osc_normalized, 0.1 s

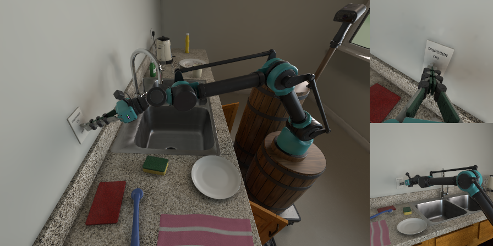R 482 -1051 1126, 39 -88 -26, -92 -40 0, 0. Camera 920 -728 1519, -77 2 -64, -1 100 4

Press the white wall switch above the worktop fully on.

[0.000, 0.043, -0.010, 0.000, 0.000, 0.000, 0.98]
